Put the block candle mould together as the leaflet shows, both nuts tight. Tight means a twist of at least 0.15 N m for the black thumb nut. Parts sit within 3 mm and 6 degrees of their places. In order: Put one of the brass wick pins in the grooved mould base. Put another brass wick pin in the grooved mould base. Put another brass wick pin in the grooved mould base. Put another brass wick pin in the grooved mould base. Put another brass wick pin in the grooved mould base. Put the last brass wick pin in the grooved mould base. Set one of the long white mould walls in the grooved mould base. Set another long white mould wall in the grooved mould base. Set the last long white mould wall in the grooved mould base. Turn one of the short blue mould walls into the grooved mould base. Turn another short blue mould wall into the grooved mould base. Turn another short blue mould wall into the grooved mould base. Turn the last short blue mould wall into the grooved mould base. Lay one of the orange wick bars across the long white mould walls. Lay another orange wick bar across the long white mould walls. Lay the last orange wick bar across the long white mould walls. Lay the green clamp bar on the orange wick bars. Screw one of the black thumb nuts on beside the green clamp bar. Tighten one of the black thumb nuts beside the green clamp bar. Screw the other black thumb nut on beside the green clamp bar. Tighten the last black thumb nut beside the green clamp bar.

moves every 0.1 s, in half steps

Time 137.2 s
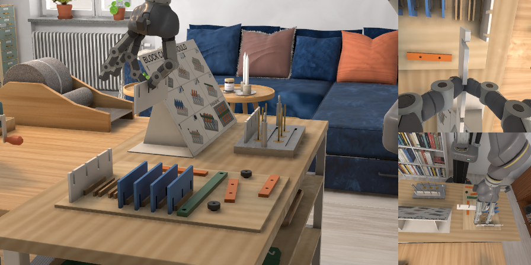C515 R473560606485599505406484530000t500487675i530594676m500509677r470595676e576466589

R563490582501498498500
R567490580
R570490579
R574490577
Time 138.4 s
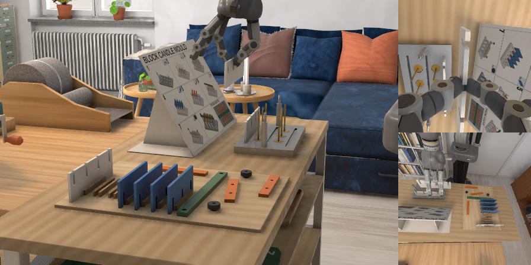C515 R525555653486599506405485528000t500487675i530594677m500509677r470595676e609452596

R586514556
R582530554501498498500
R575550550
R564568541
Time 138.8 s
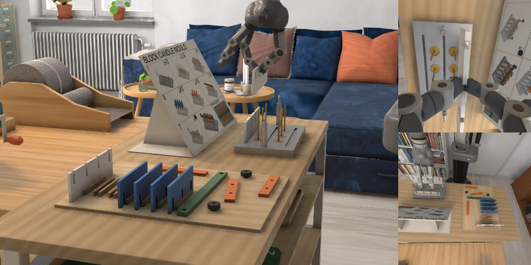C515 R542563664486599506405485527000t500487675i530594677m500509677r470595676e614451597

R551582532
R537592524
R523598516
R513596510
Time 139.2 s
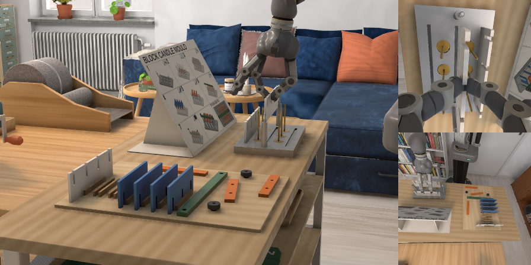C515 R550585669487599505405486527000t500487675i530594677m500509677r470595676e609453605

R505578503
R503552499
R501528498
R500510500
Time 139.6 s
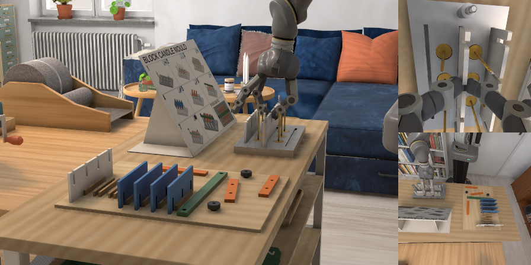C515 R550595669487599506405486527000t500487675i530594677m500509677r470595676e604457611

R500502500
hold
hold
R500502500499500497500
R499508502
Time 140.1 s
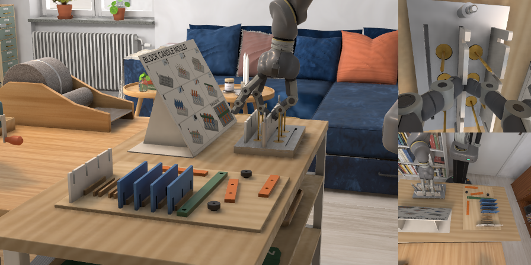C515 R550595669487599506405486527000t500487675i530594677m500509677r470595676e603457611

R497510501499500497500
R500510500
R500510500
R500510500
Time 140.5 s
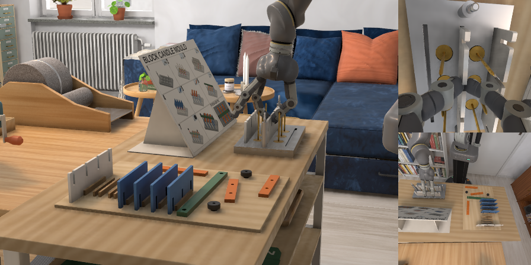C515 R550598669489599505405488527000t500487675i530594677m500509677r470595676e601458612

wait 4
Rt500511495m500484492
Rt500499500m500499500
Rt500498500m500501500
Rt500497500m500502500
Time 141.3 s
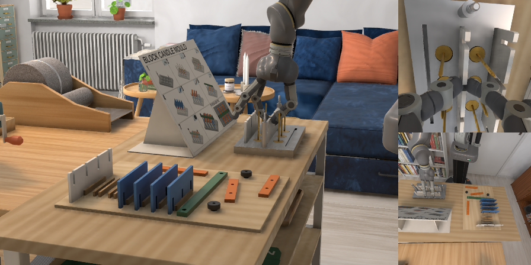C515 R550598669489599505405488527002t500485675i530594677m500510677r470595676e601458613

R500502500t500499500
hold
R500488500
R500464500
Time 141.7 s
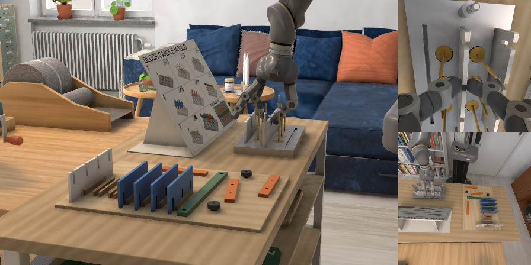C515 R550598669489599505405488527004t500484675i530594677m500512677r470595676e602458612

R493444489
R478434474i500513494m500502500r500512494
R461446452t500499501i500519489m500503501r500517491
R442470432i500523486r500517490
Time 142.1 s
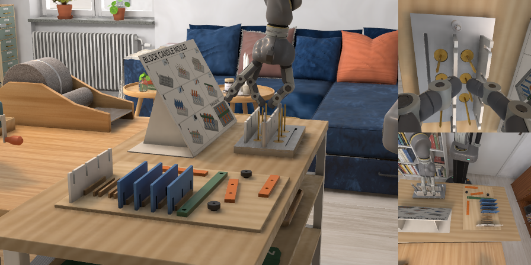C515 R545585664488599506405487527006t500484675i530604672m500513677r470604672e606454604

R432488422499500502500i500518487m500502501r500515489
R428496417t500499500i500512491r500513490
R429498418i500506495m500501500r500511491
R428500420i500505496r500507494
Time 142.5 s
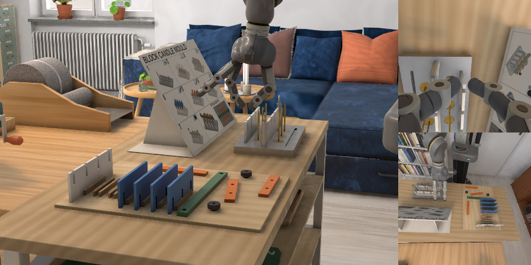C515 R532583648488599505405487527008t500483676i530621660m500514678r470619661e603454598

R425500422i500503497m500501500
R425498422499502502500
R424498424
R423498426r500501500
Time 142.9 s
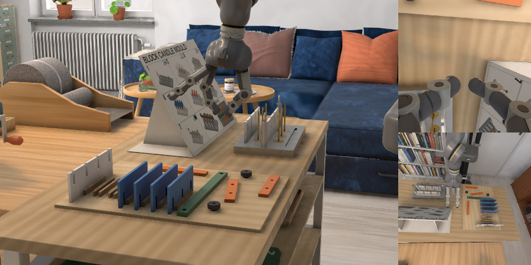C515 R513583628488599505405487529010t500482676i530624657m500515678r470624657e595456594

R421500425499500502500
R420498426
R421498429
R420498431
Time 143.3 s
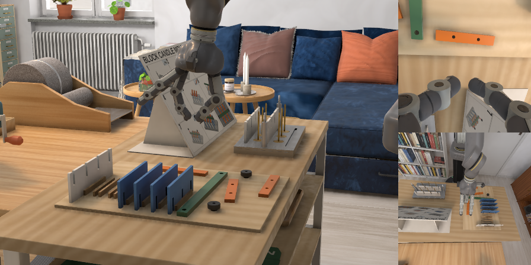C515 R495583612487599505405486529010t500482676i530625657m500515678r470625657e585461590

R417500432499500502500
R416500433
R416498433500500504500
R413498434
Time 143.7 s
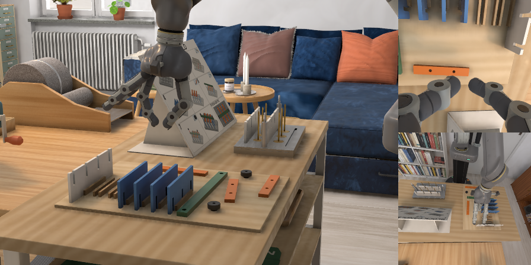C515 R476583597487599505405486529010t500482676i530625657m500515678r470625657e573469585

R414498437
R411498438
R411498438499502502500
R410500439
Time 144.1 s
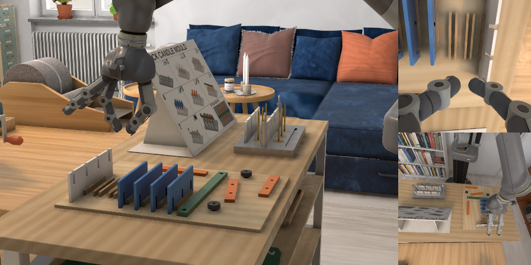C515 R457582582487599505406486530010t500482676i530625657m500515678r470625657e560482579

R413510446
R422526451500500504500
R442540464
R469544482
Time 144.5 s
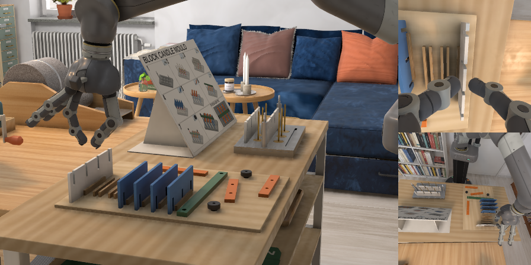C515 R440587572486599505406485530010t500482676i530625657m500515678r470625657e547501574

R489536496
R497518501
R500506500
hold
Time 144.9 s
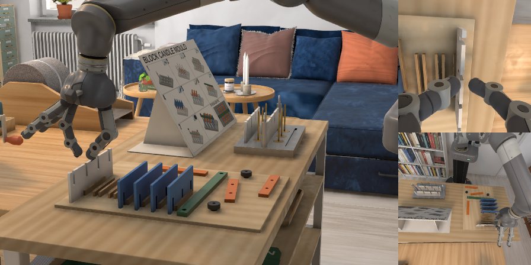C515 R439593571485599505406484530010t500482676i530625657m500515678r470625657e546504573

hold
hold
hold
R501512503
R501524503
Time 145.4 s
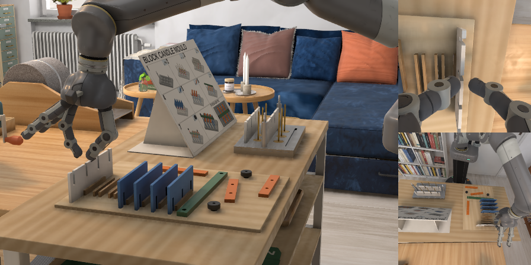C515 R439594571485599505406484530010t500482676i530625657m500515678r470625657e546504573

R501530503
R500528500
R500520500
R500510500
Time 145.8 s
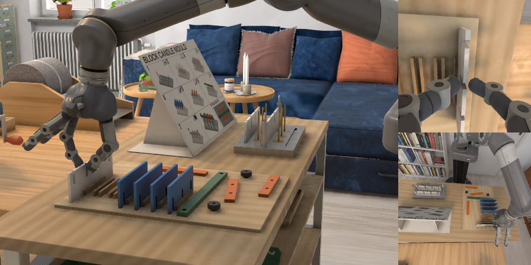C515 R439600571485599505406484530010t500482676i530625657m500515678r470625657e545507574

R500504500
hold
hold
hold
Rt500504500m500495500
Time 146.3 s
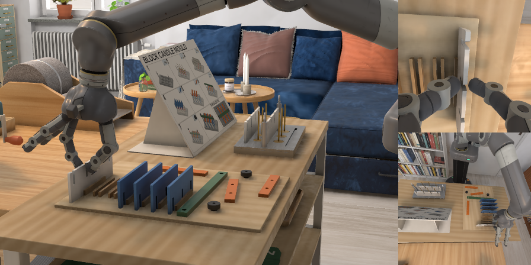C515 R439600571485599505406484530010t500482676i530625657m500515678r470625657e545507574

hold
Rt500504500m500495500
Rt500504501m500494500
Rt500504499i500499501m500492497
Rt500512494i500494505m500480489r500496503
